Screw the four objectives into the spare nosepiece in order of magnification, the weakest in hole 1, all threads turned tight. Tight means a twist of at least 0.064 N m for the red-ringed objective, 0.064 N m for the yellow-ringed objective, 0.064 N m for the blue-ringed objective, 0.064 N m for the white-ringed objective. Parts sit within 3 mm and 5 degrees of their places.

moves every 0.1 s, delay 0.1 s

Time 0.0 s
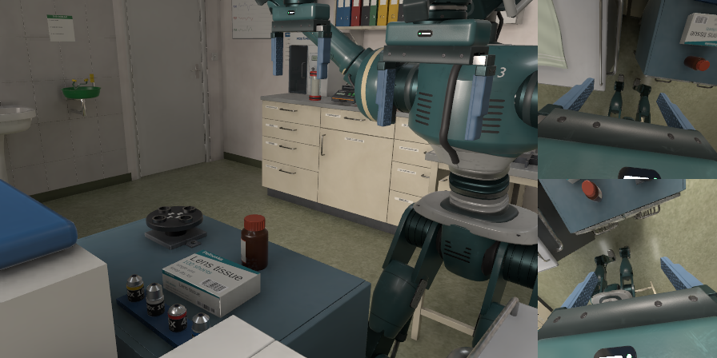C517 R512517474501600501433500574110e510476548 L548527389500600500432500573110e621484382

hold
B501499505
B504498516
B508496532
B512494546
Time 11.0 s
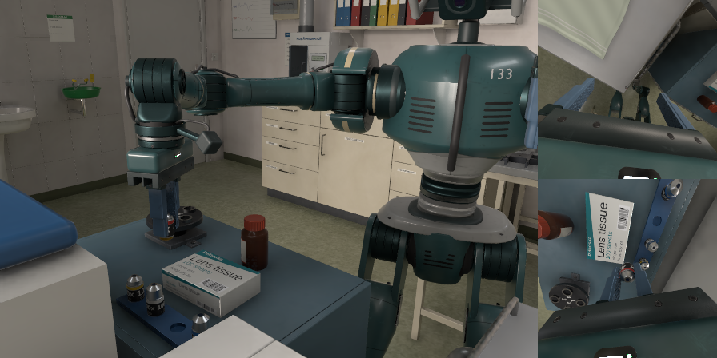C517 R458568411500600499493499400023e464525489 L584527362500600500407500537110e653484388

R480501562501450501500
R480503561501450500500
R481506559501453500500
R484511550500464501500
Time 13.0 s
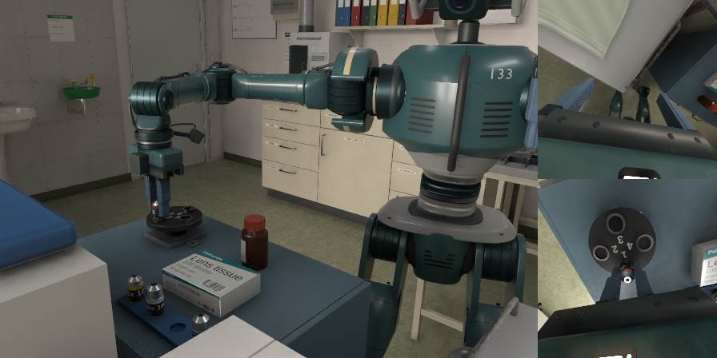C517 R446580452500600500558500418023e468525524 L584527362500600500407500537110e653484388

R499499499499559499500
R499499499499560499500
R499499500499559499500
R499499500499559500500
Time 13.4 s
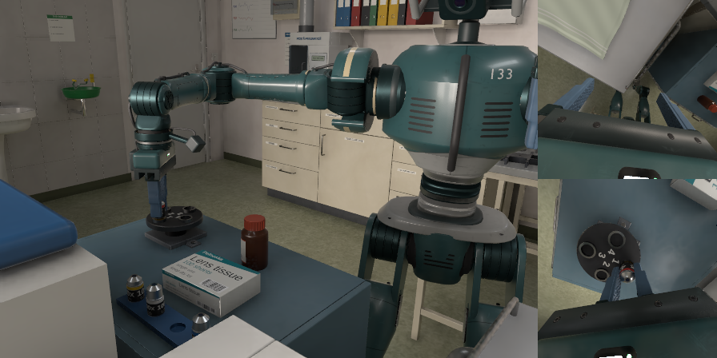C517 R446580451500600500473500404023e468525523 L584527362500600500407500537110e653484388

R499499500499560500500
R499499500499559499500
R499499500499559499500
R499499500499559500500
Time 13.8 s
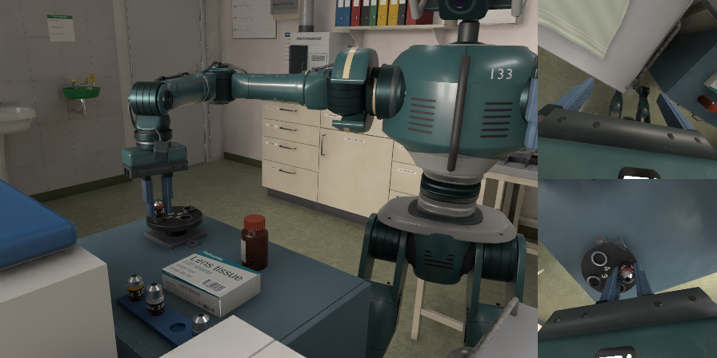C517 R445580451500600500408500461023e468525523 L584527362500600500407500537110e653484388

R500499501500559500500
R500499501499560499500
R500499501499560499500
R500499501500559499500
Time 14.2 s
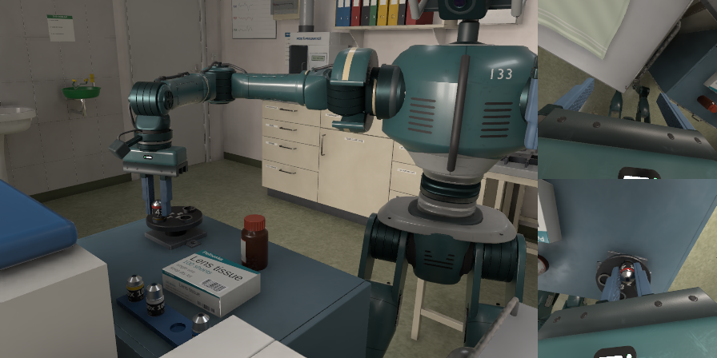C517 R445580451500600499413500549023e468524524 L584527362500600500407500537110e653484388

R500499500500559499500
R501499500499559499500
R501499500499559499500
R501499500499559499500
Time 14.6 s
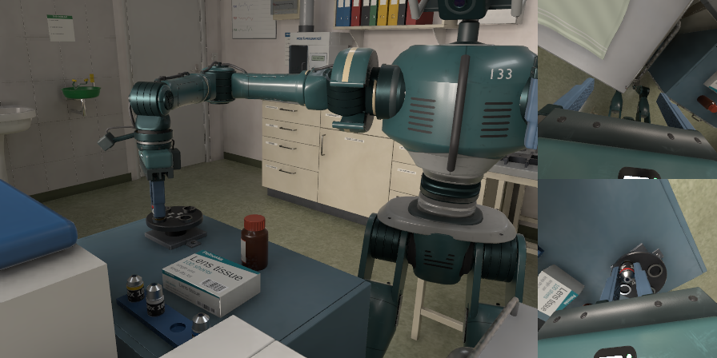C517 R445580451499600500483500599023e468524523 L584527362500600500407500537110e653484388

R501499500499559499500
R501499500498559499500
R501499500498559499500
R501499499499559499500
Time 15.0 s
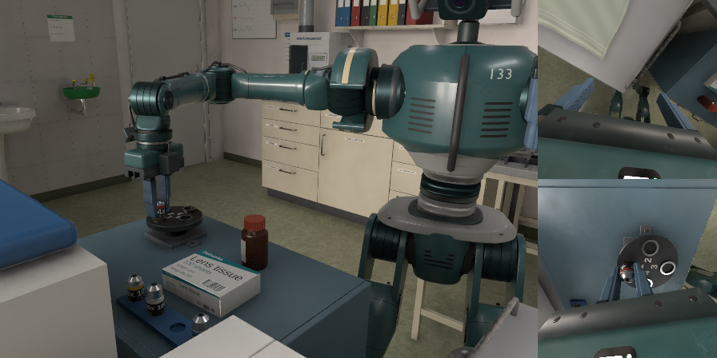C517 R445580452500600500566500575023e468524524 L584527362500600500407500537110e653484388

R501499499499555499500
R500499499499535500500
hold
R500499499499502500500
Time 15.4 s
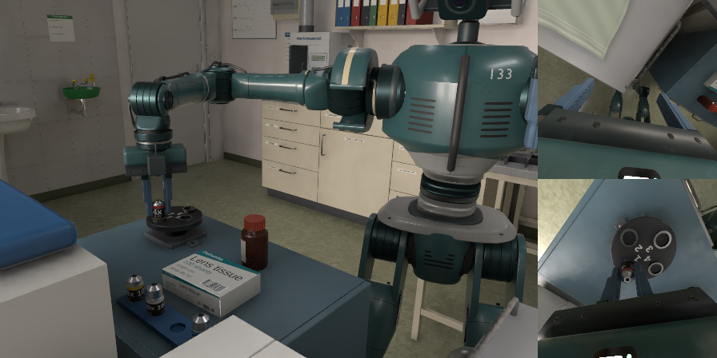C517 R445580452500600500595500530023e468524523 L584527362500600500407500537110e653484388

hold
R500499499499499500510
R500499499499496500508
R500499499500491500500
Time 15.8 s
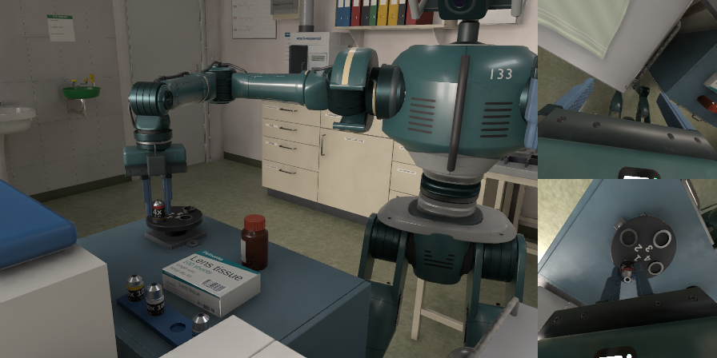C517 R445580451500600500595500532031e468524524 L584527362500600500407500537110e653484388

R500500500500472501500
R500501500500451501500
R500500501500442501500
R500500500501441501500
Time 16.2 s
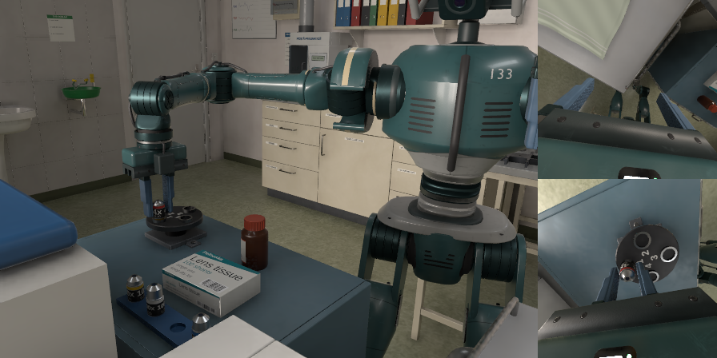C517 R445580451500600499558501582031e468524524 L584527362500600500407500537110e653484388

R500500500501441501500
R500500500501441500500
R500500500500441500500
R500501500500441501500
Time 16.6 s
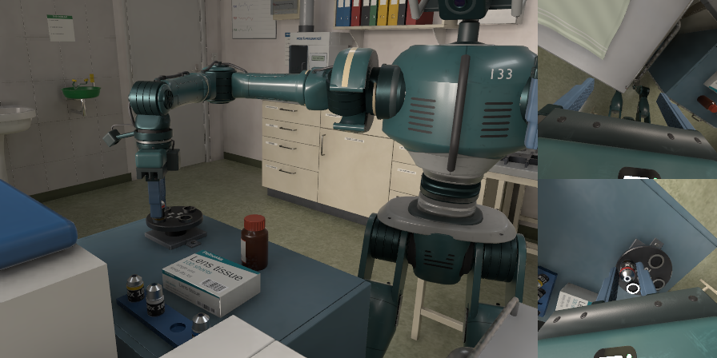C517 R445580451500600499473501596031e468524524 L584527362500600500407500537110e653484388

R500500501501441501500
R500500500501441501500
R500500499500441501500
R500500500500440501500
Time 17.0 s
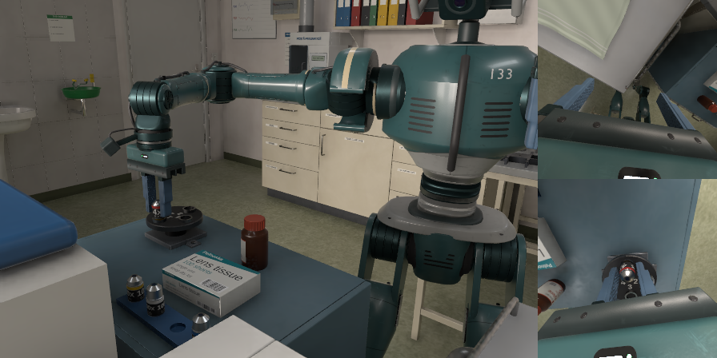C517 R445580451500600499408500539031e468524524 L584527362500600500407500537110e653484388

R500500501501440501500
R500500500501441501500
R500500499500441501500
R500500500500441501500
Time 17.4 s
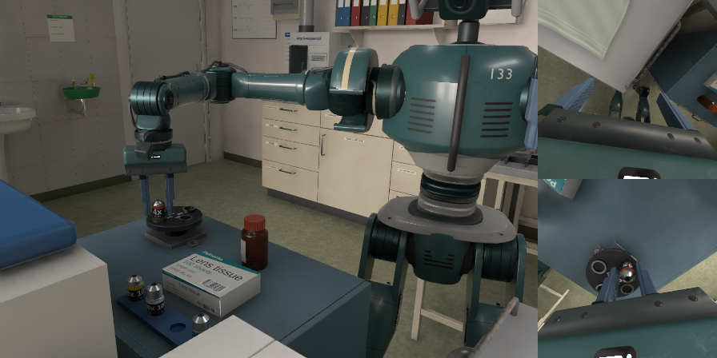C517 R445580451500600499413499452031e468524524 L584527362500600500407500537110e653484388

R500500501501441501500
R500500500501441501500
R500500499500441500500
R500500500500441500500
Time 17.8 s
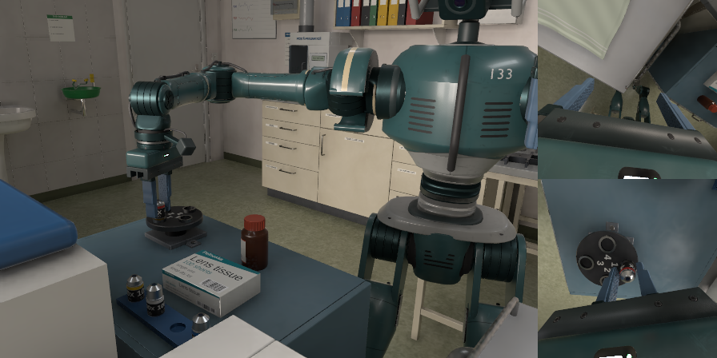C517 R445580451500600499483500401031e468524524 L584527362500600500407500537110e653484388

R500500500500441501500
R500500500500445501500
R500500500500465501500
hold
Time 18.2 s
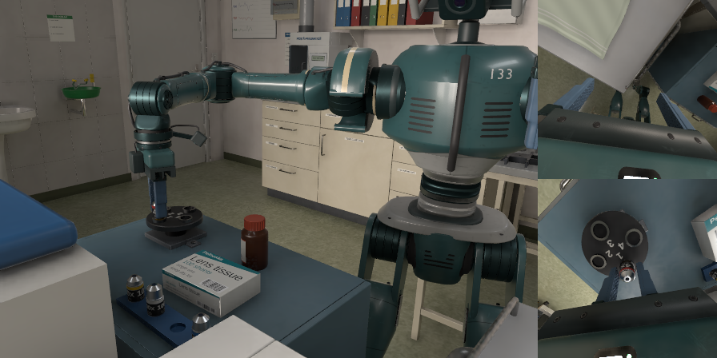C517 R445580451500600499554499416031e468524524 L584527362500600500407500537110e653484388

hold
hold
R500500500500503500489
R500500500500509500500
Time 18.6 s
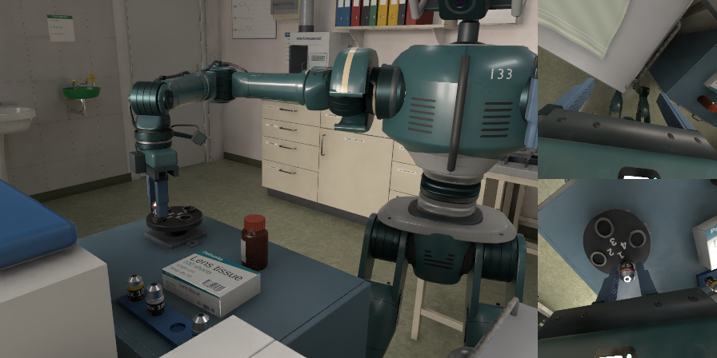C517 R445580451500600499554499416031e468524524 L584527362500600500407500537110e653484388

R500500500500529500500
R500500500500549499500
R500500500500557499500
R500500500499559499495
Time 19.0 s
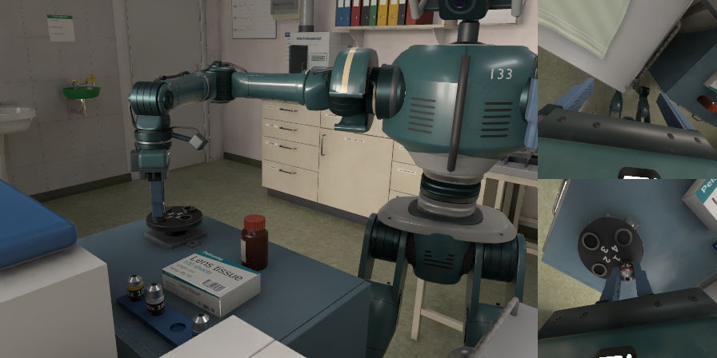C517 R445580452500600500494500400023e468524524 L584527362500600500407500537110e653484388

R500500500499559499500
R500500500499559499500
R500500500499559499500
R500500500499559499500
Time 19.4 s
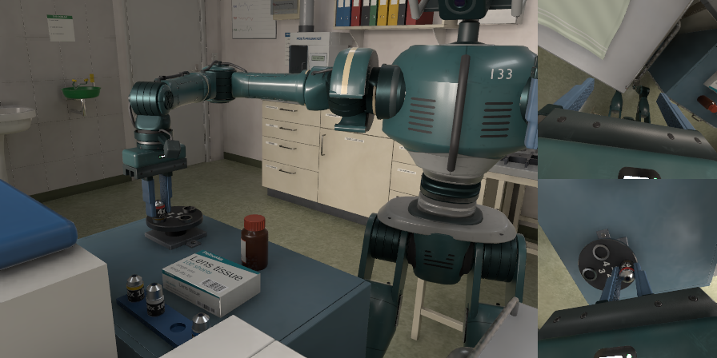C517 R445580452500600500419500442023e468524524 L584527362500600500407500537110e653484388

R500500500499559499500
R500500500500559499500
R500500500500560499500
R500500500499560499500
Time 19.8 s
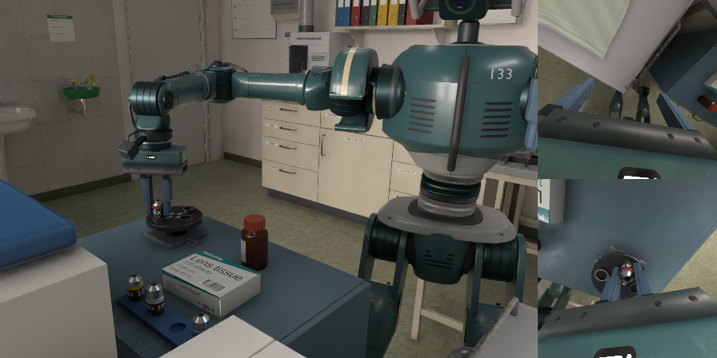C517 R445580452500600500404500528023e468524524 L584527362500600500407500537110e653484388

R500499500499559499500
R500499500499559499500
R500499500499559499500
R500499500499559499500
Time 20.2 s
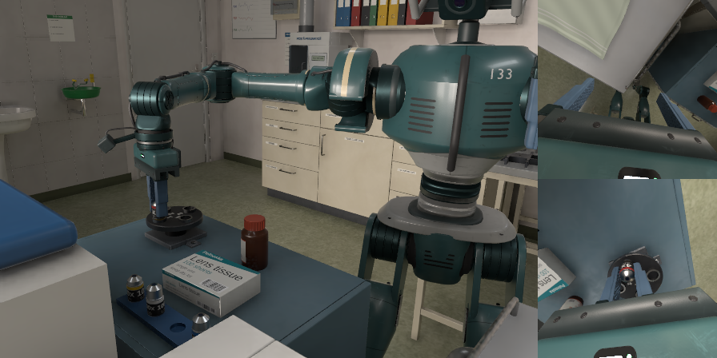C517 R445580452499600500462500592023e468524524 L584527362500600500407500537110e653484388

R500499500499559499500
R500499500499559499500
R500499500499560499500
R500499500499560499500
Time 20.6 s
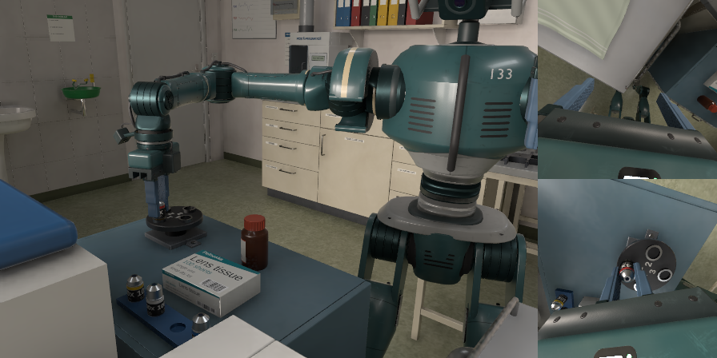C517 R445581452500600500548500587023e468524523 L584527362500600500407500537110e653484388

R500499500499559499500
R500499500499555499500
R500499500499534500500
R500499500499512500500
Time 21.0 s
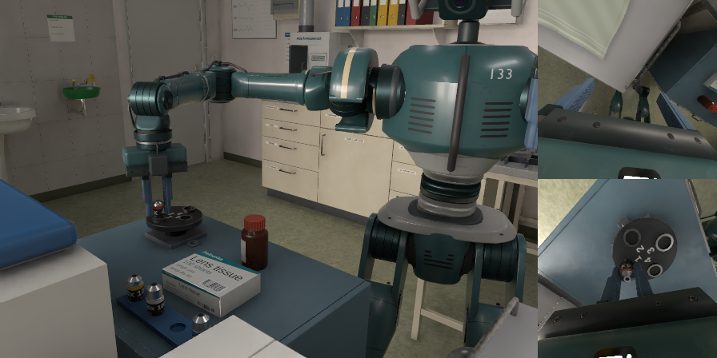C517 R445581452500600500595500532023e468524524 L584527362500600500407500537110e653484388

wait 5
R500498500
hold
hold
R500498500500497500510
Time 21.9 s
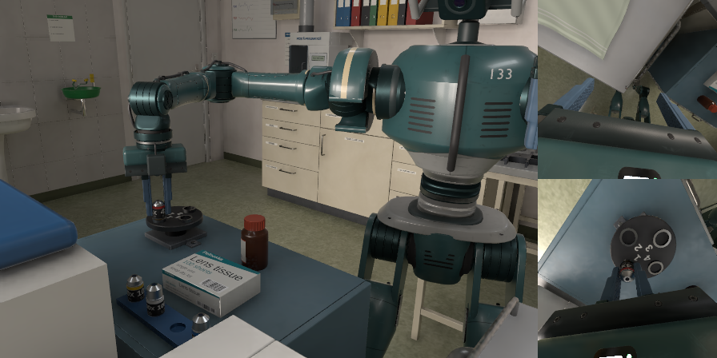C517 R445581452500600499595500530023e468524524 L584527362500600500407500537110e653484388

R500498500500491501508
R501500500500471501500
R500501500500451501500
R500501500501443500500
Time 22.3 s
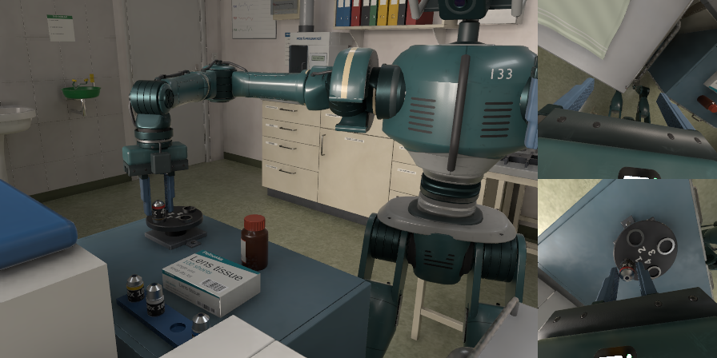C517 R445580451500600499574501567031e468523524 L584527362500600500407500537110e653484388

R500500500501442501500
R500500500500441501500
R500500500500440501500
R500500500501441501500
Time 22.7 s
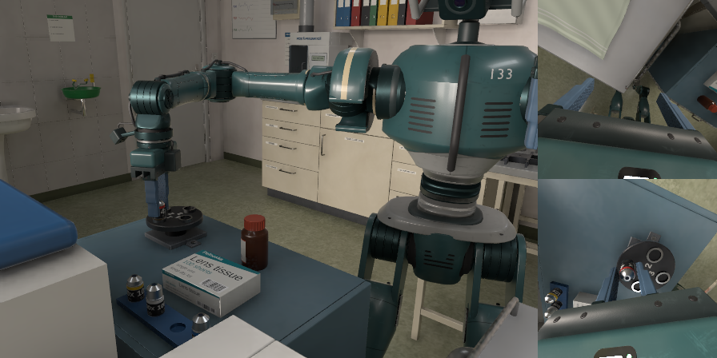C517 R445580452500600499494501600031e468523524 L584527362500600500407500537110e653484388

R500500500501441501500
R500500500501441500500
R500500500501441500500
R500501500500441501500
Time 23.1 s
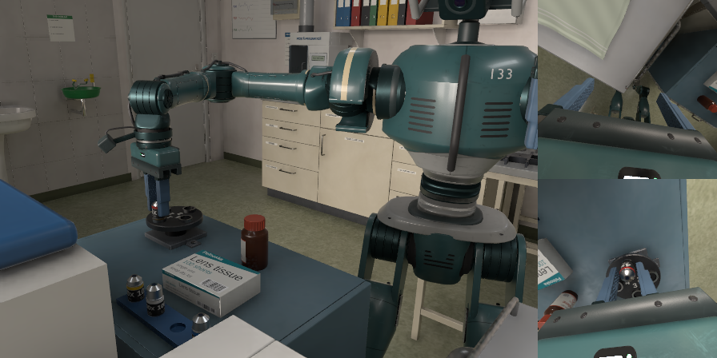C517 R445580451500600500419500558031e468524523 L584527362500600500407500537110e653484388

R500500500500441501500
R500499500500441501500
R500500500500441501500
R500500500500441501500
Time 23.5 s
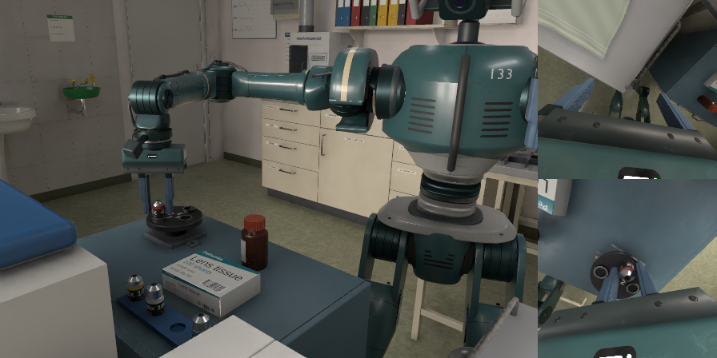C517 R445580452500600499404500473031e468523524 L584527362500600500407500537110e653484388

R500500500501440501500
R500500500501440501500
R500501500500441501500
R500500500500441501500
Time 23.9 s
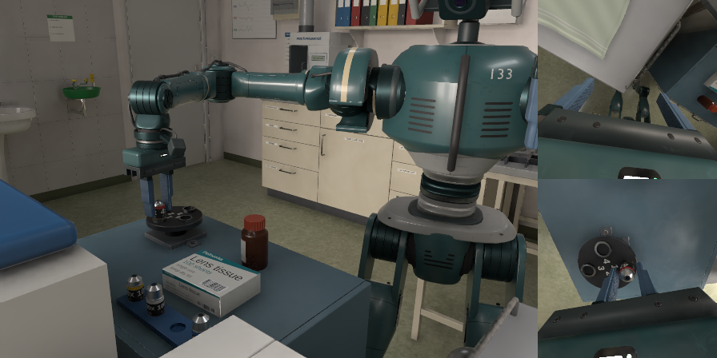C517 R445580451500600499462500408031e468523524 L584527362500600500407500537110e653484388

R500499500500441501500
R500500500501441501500
R500500500500445501500
R500500500500466500500
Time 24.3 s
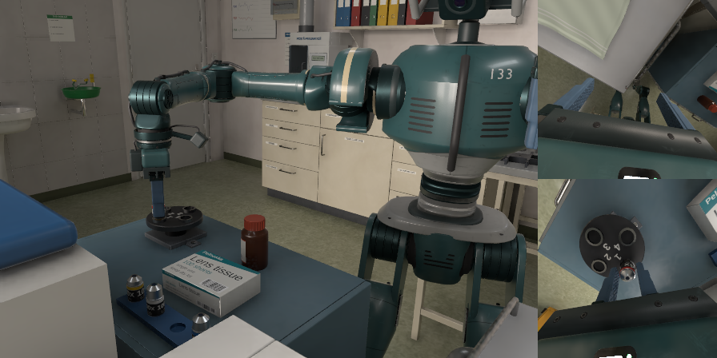C517 R445580451500600499546499411031e468523524 L584527362500600500407500537110e653484388

R500500500500488500500
hold
hold
hold
hold
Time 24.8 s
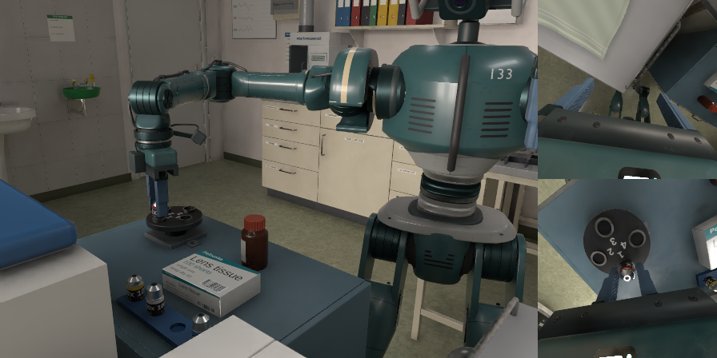C517 R445580451500600499555499417031e468523524 L584527362500600500407500537110e653484388

hold
R500501501
hold
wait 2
R500500499500503500489
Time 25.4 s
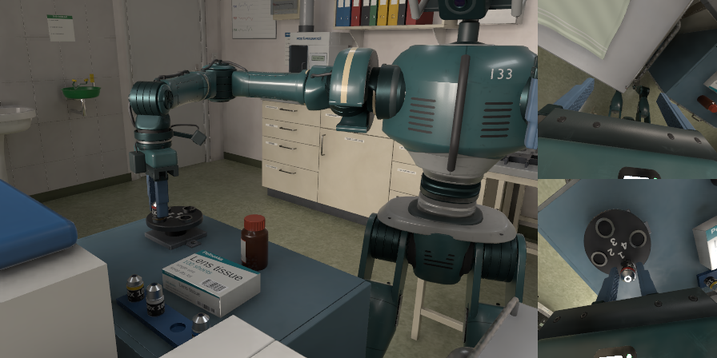C517 R445580452500600499555499417031e468523524 L584527362500600500407500537110e653484388

R500500500500509500500
R500500500500528500500
R500500500500548499500
R500500500500557499500
